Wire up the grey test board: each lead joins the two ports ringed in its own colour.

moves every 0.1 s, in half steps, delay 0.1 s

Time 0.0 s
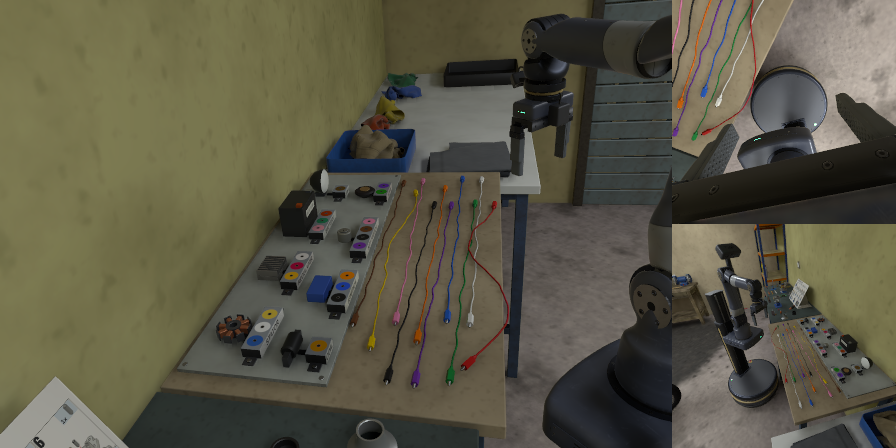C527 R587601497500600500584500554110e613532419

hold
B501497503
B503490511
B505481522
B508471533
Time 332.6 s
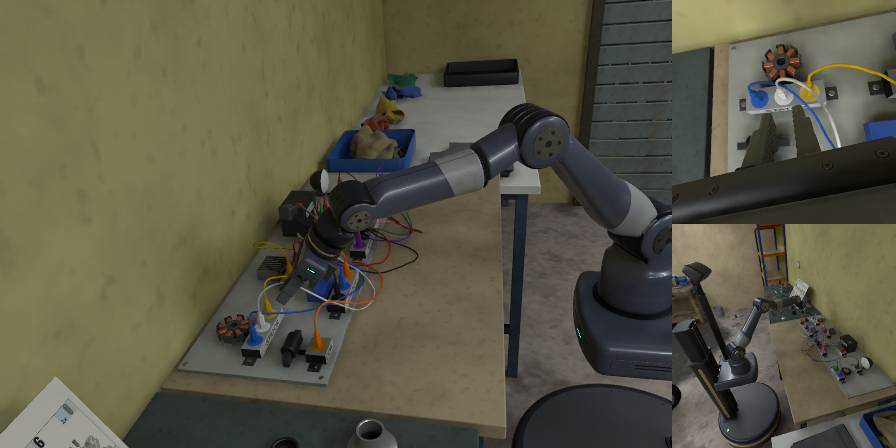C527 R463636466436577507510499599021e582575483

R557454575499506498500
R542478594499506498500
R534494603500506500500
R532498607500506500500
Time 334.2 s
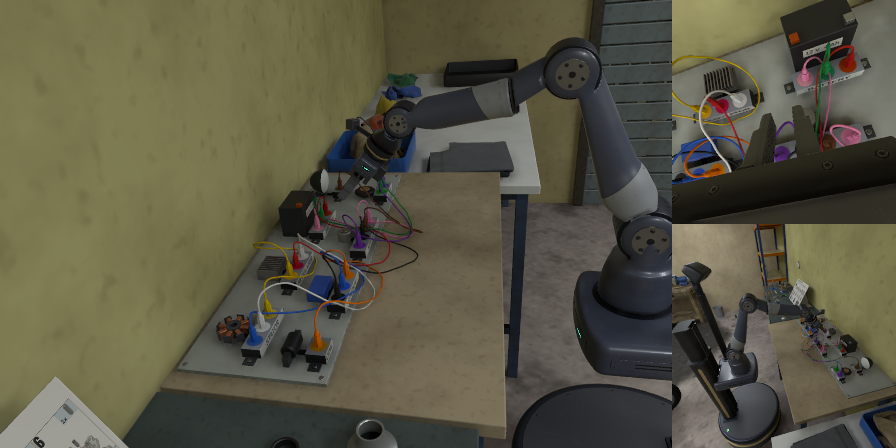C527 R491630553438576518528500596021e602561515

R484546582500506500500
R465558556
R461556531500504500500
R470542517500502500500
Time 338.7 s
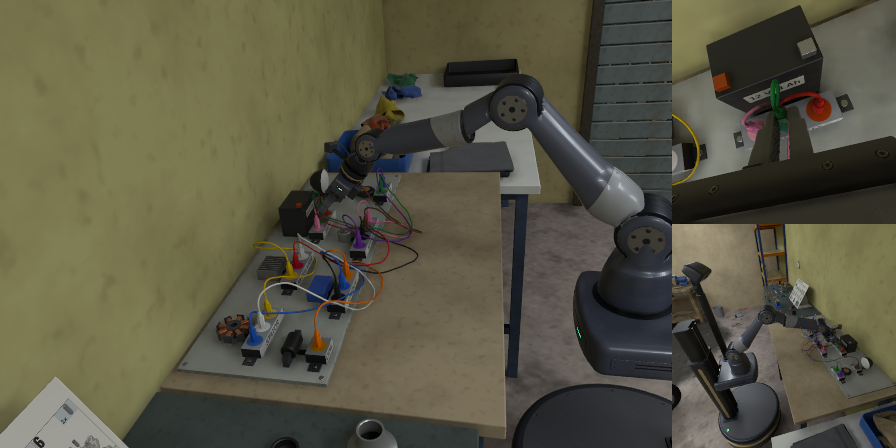C527 R474650573439576521531499595012e583579526

R502500493483502504500
R503502495481500505500
R503506495479498506500
R503510500478500508500
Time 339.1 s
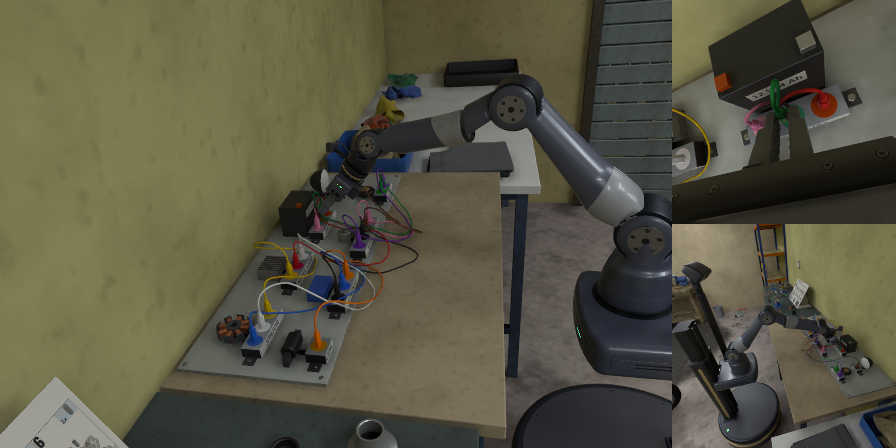C527 R475651571437577510532514594012e583579528

R502510503479500509500
R503506507485500507500
R502500512493500503500
R501498514
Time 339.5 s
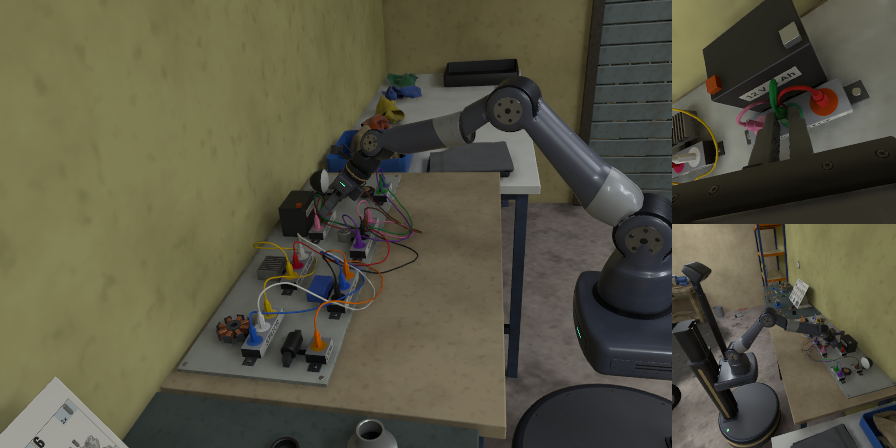C527 R475653573433574502531526592012e583581532

R503498513
hold
R503498498
R503498495
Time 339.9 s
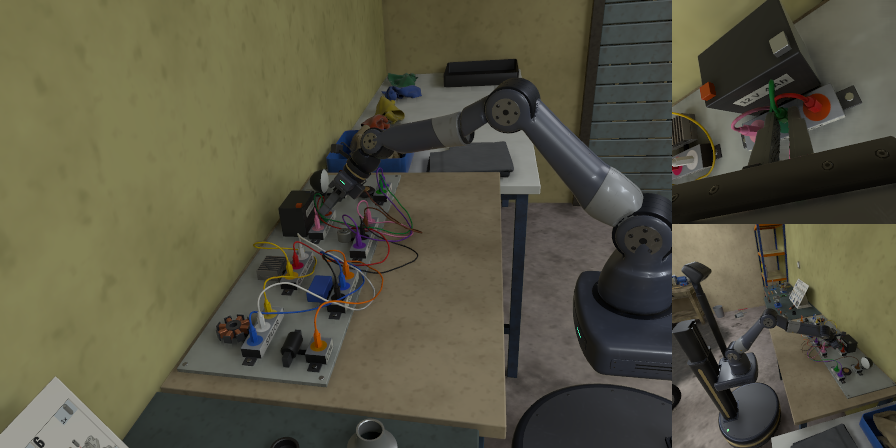C527 R475653574433574502531526592012e583582533

R502498496
hold
hold
R502498499512500496500
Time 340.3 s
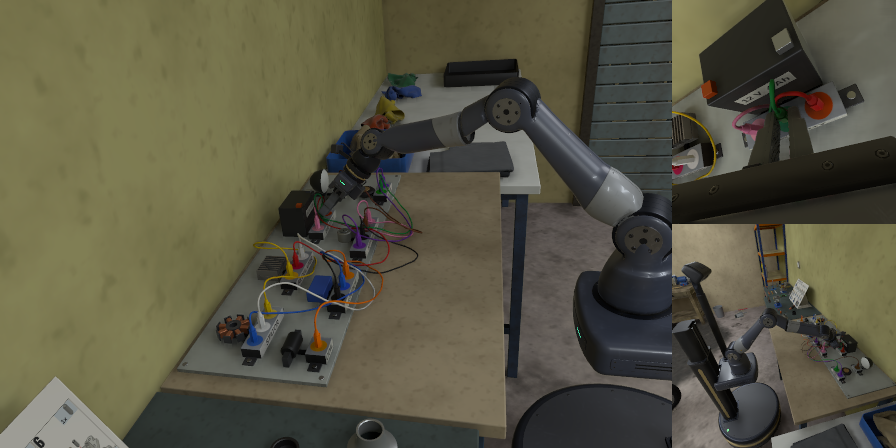C527 R475653574433574502531526592012e583582533

R499498498525500490500
R496496501532500489500
R495496507528500490500
R496496511519500495500
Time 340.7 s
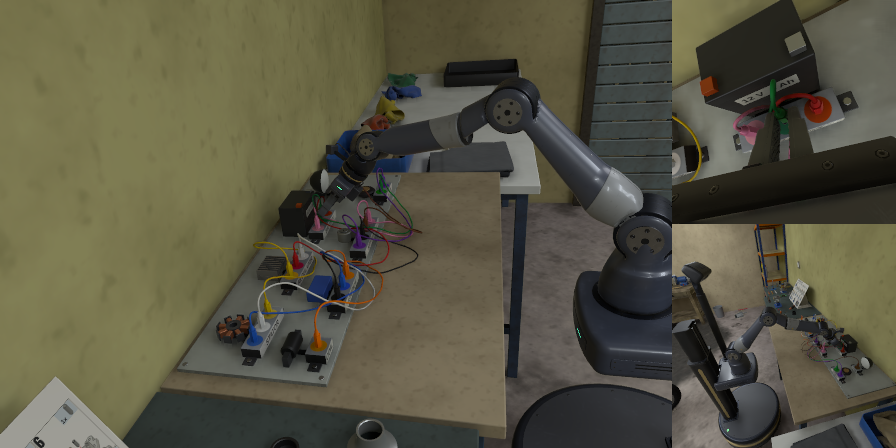C527 R474653575439577517532505595012e581581528

R497498512510500497500
R505500509
R511498504
R514496499
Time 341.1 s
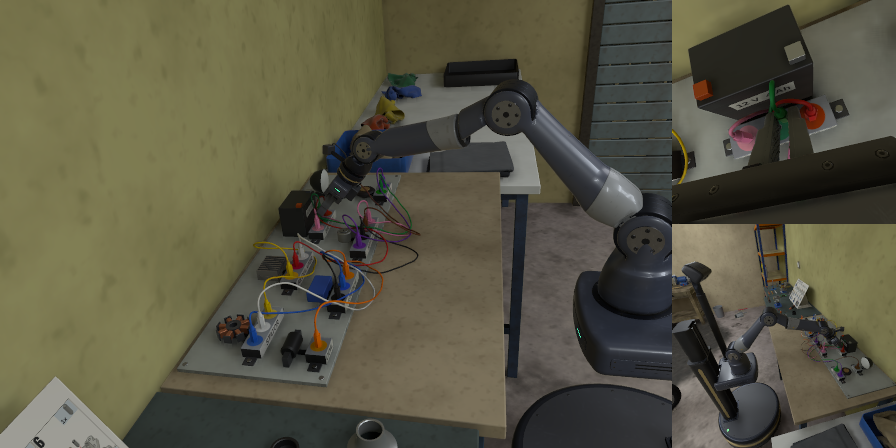C527 R474653576440577520532500595012e581581528

R513498494
R507500489
R499498486
R496498485
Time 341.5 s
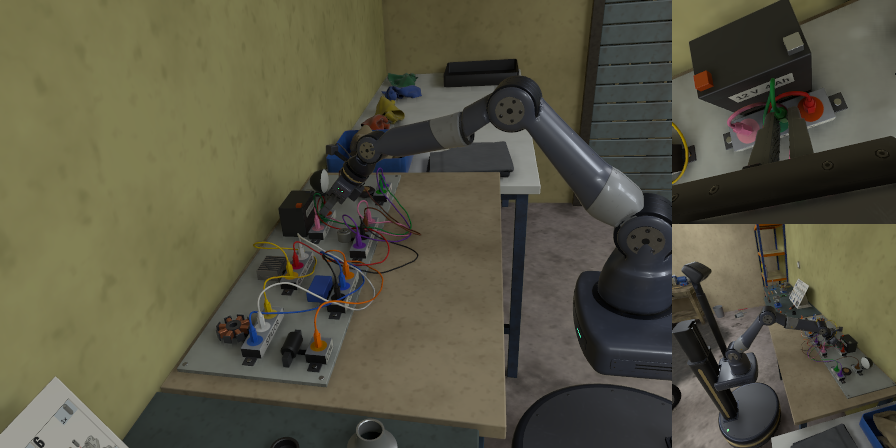C527 R475653574440577520532500595012e582580527

R497496490
R498496494
R500498497
hold
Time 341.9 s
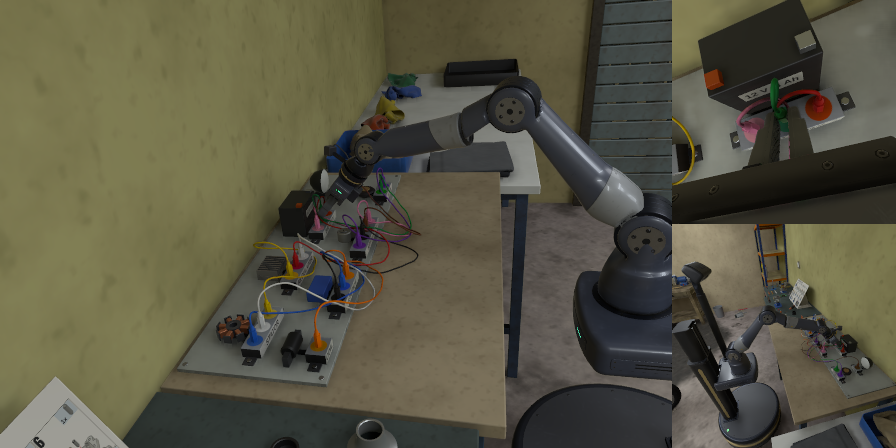C527 R474653573440577520532500595012e582580527

hold
R509498495
R515498493
R518496493
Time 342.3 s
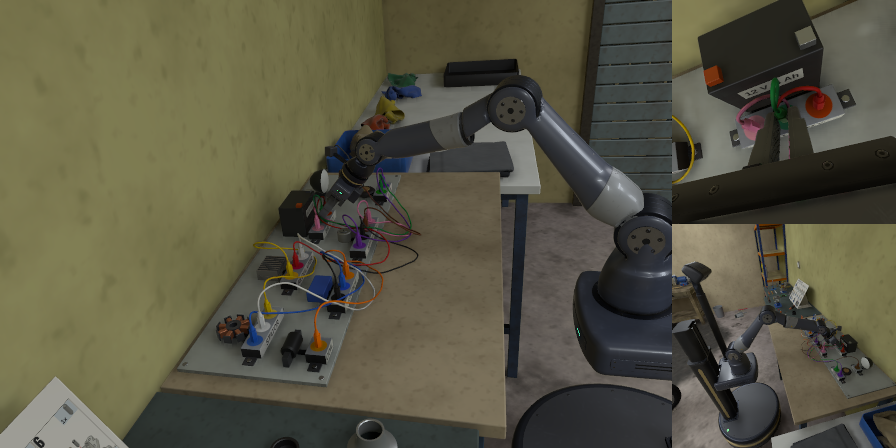C527 R476653572440577520532500595012e583578526

R517498499
R515498509
R512500516
R511498520
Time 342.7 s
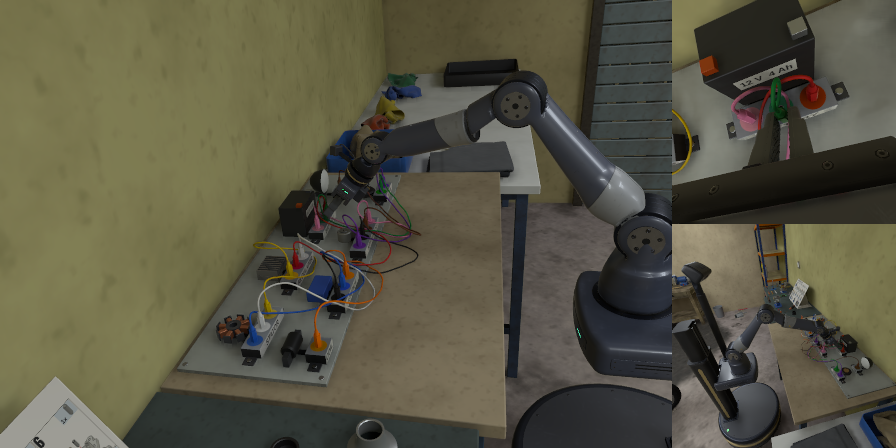C527 R479653573440577520532500595012e584577526

R506498521
R497498512
R487500503
R484498493
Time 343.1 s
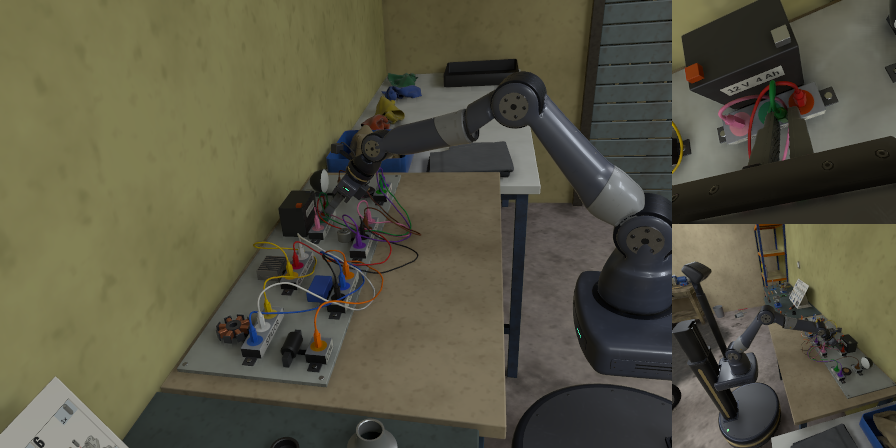C527 R478653576440577520532500595012e584578528

R486498486
R489496483
R490496485
hold
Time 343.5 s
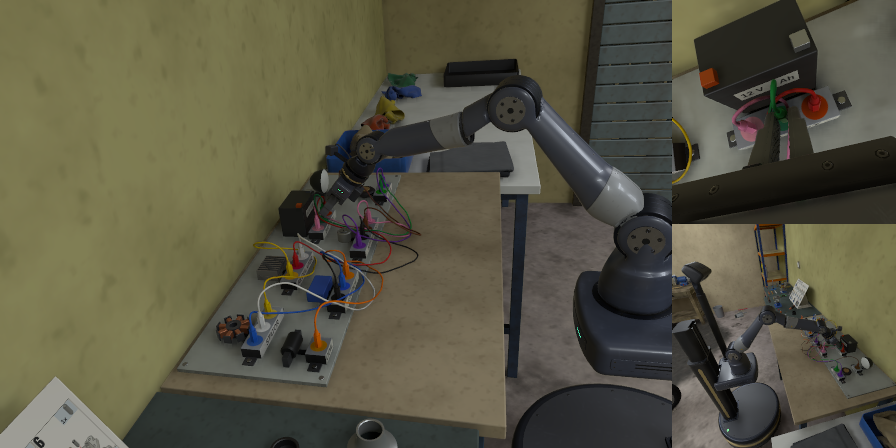C527 R475653573440577520532500595012e582579527

hold
hold
R500498500490500503500
R499498498478500508500
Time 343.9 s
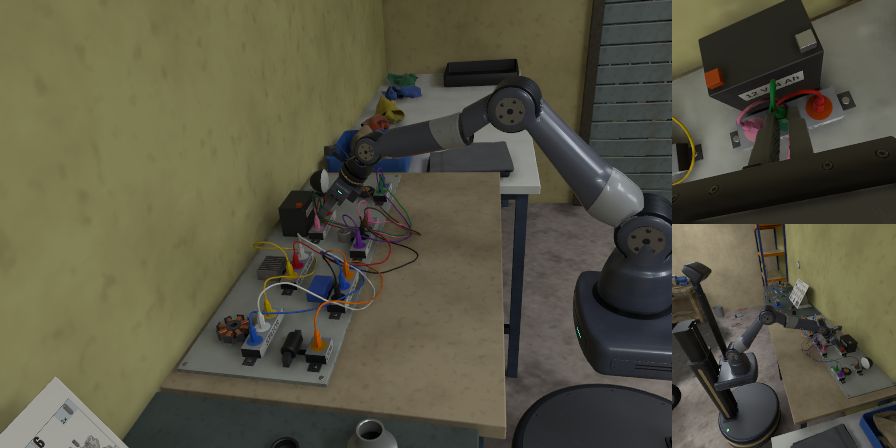C527 R474653573439577518532503595012e582580527

R498500501470500511500
R498500501467500513500
R500500503464500513500
R501500504468500511500
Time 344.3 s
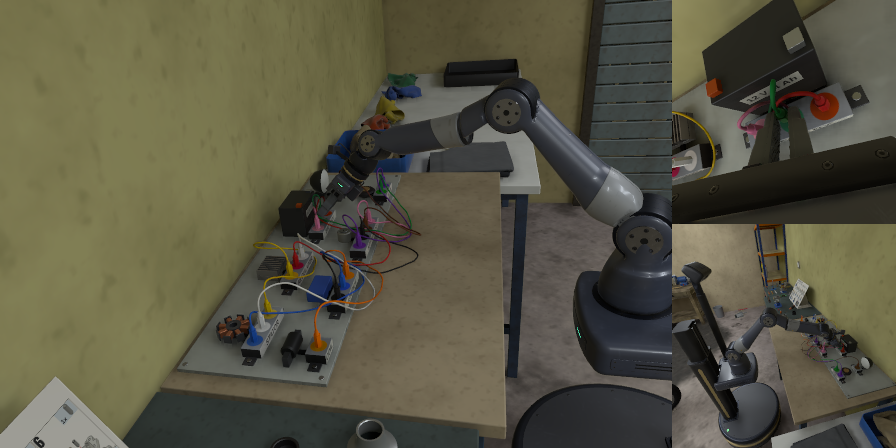C527 R474653573433574500531529591012e582582533

R504498505481500508500
R507500505
R509498505500500500500
R509498505503500498500
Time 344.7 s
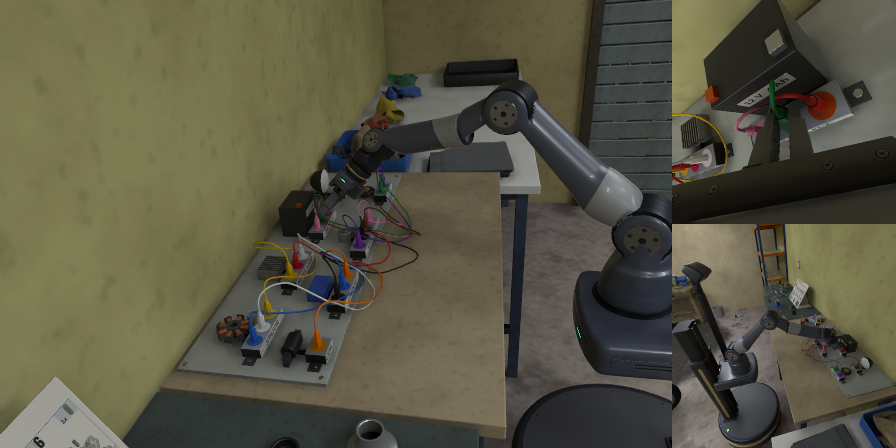C527 R474653574430572493530537588012e583583535

hold
hold
hold
R500498497513500497500
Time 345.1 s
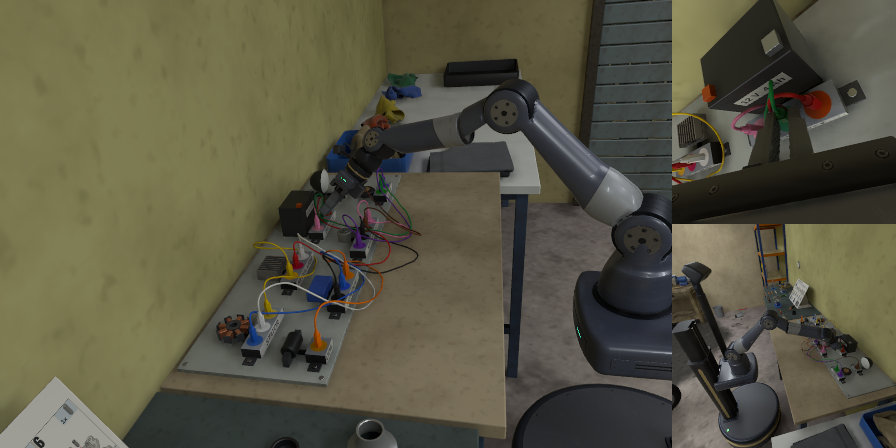C527 R475653574431572494530536588012e583583535

R501496494527500492500
R499494493532500489500
R501496494532500489500
R501498494532500489500
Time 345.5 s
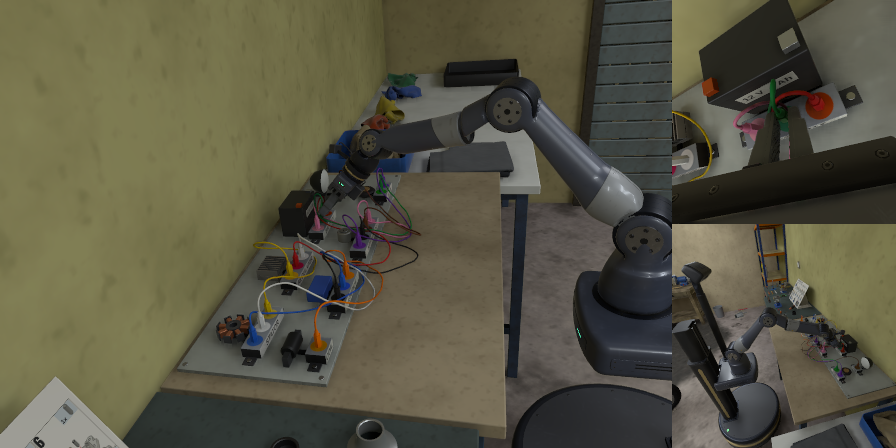C527 R475653573436576510532514594012e582580530

R501496494527500492500
R500500497516500495500
R502504499
R502506499
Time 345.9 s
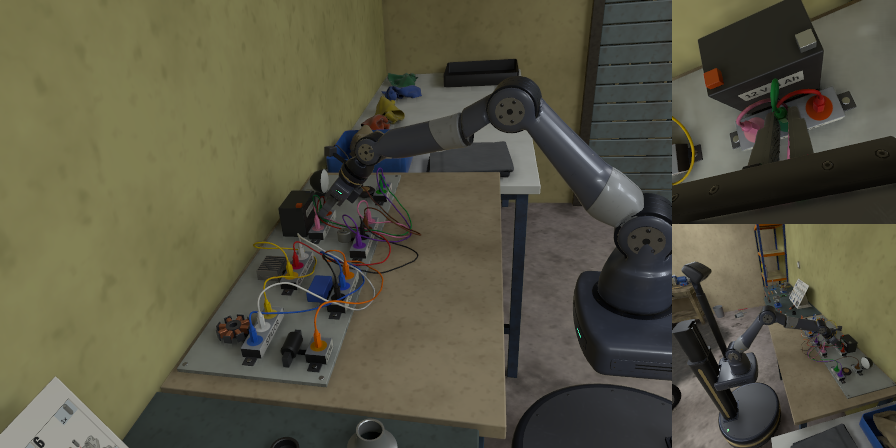C527 R474653573440577521532500595012e582580527

R502506499
R503506500
hold
hold
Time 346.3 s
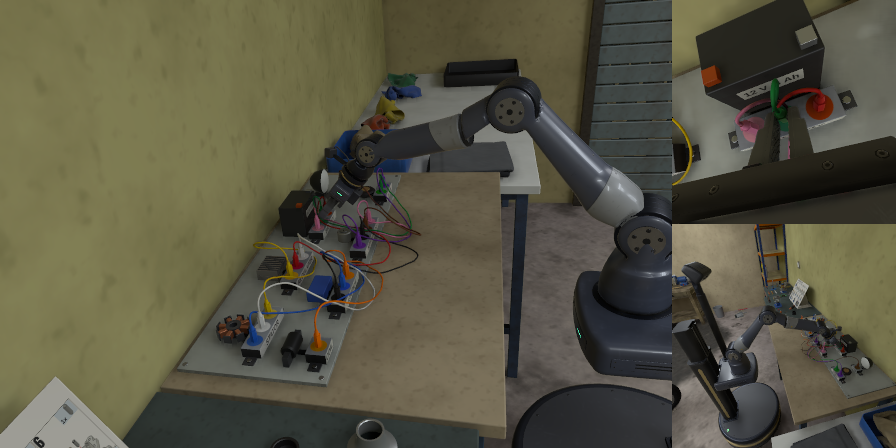C527 R474654573439577521532500595012e582580527

R502504499
hold
R502506499
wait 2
R502510499
R503514500
R503514500
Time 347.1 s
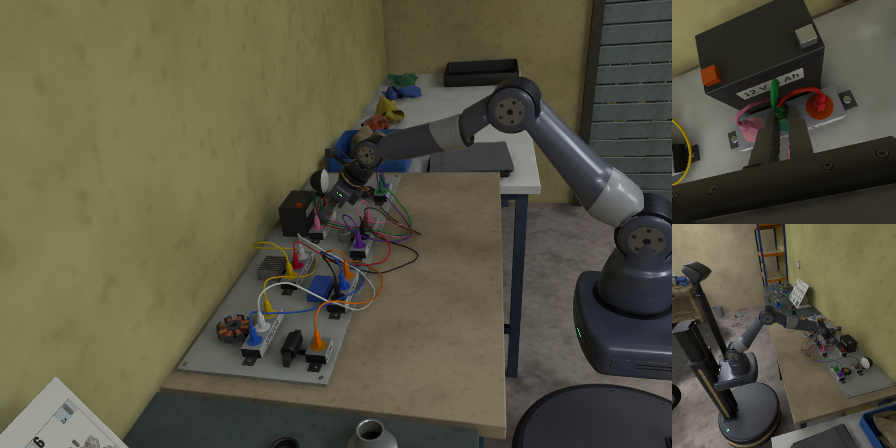C527 R474654573439576521532500595012e581580527

hold
hold
R503506500
R503500500498500497510
R503500500499500498506
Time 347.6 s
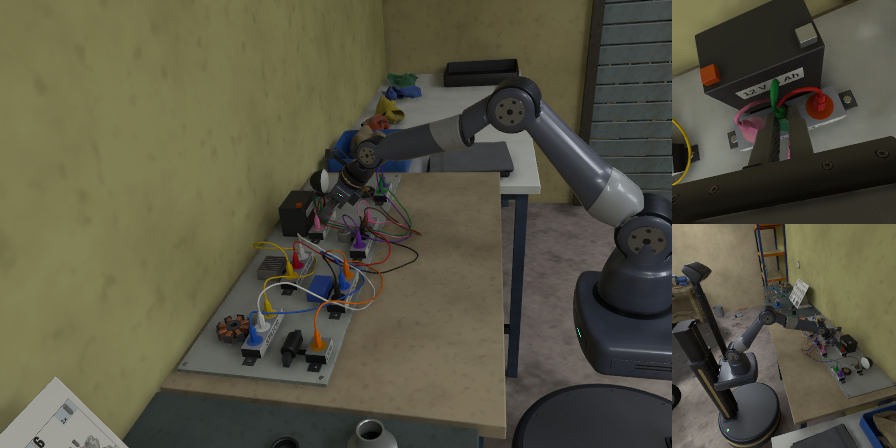C527 R474654573439577520532500595012e581580527

hold
R500496500
R502496499
R510498497
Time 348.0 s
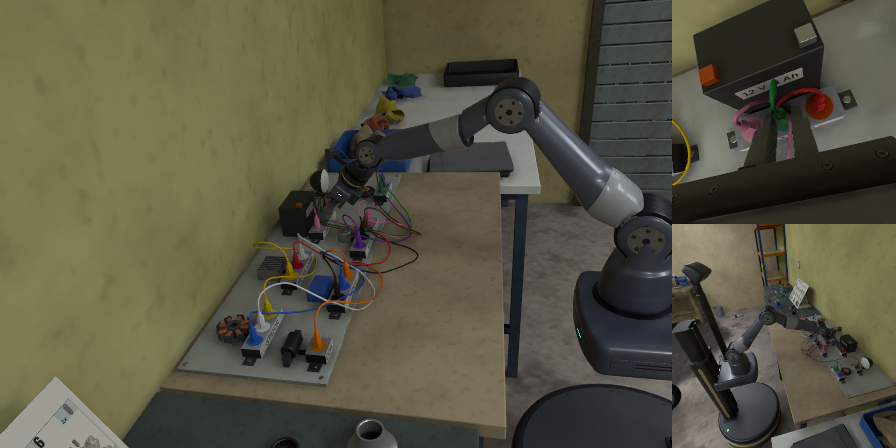C527 R474654573439577520532500595018e581580527

R519498495
R523500494
R522504495
R514506499
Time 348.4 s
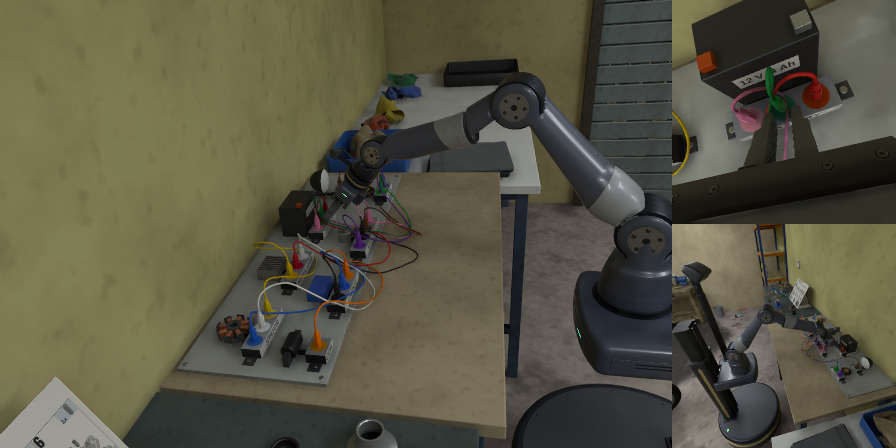C527 R478655572439577520532500595018e584577526

R508510501
R507508509
R509502518
R512498524
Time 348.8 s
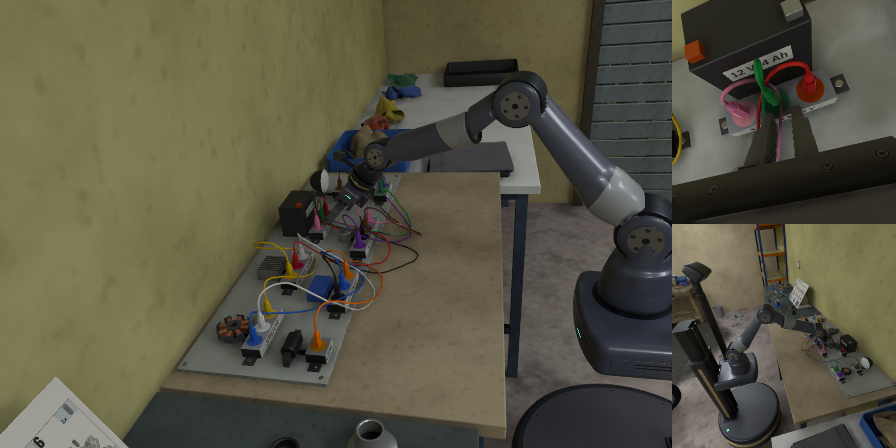C527 R480656574439577520532500595018e584577527

R510498525
R507498515
hold
hold
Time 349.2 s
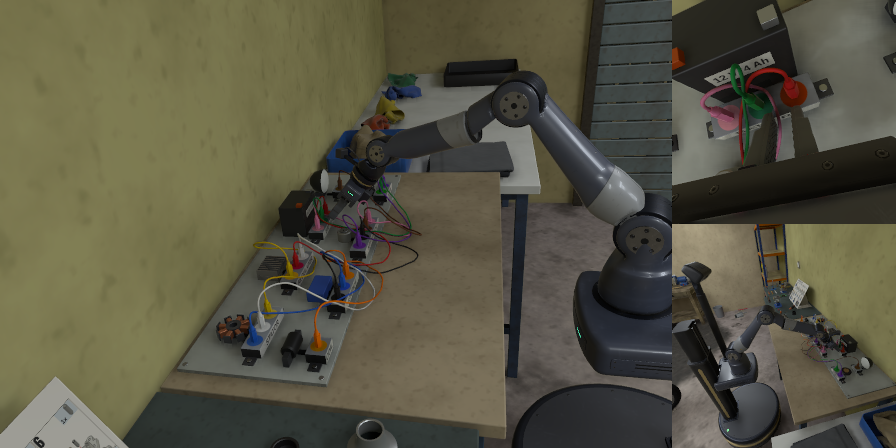C527 R481656577439577520532500595018e585578528

hold
R500492500
R500486500
R498484494
R497486487
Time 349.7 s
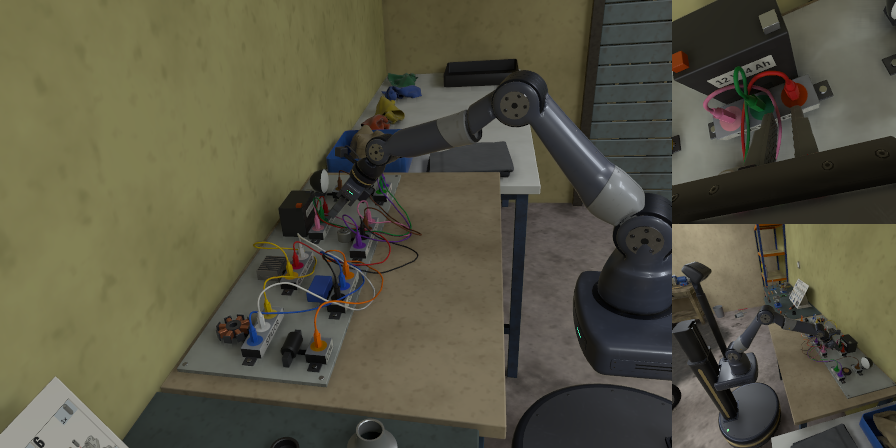C527 R481655577439577520532500595018e585577528

R495488481
R494488479
R495482481
R495476484
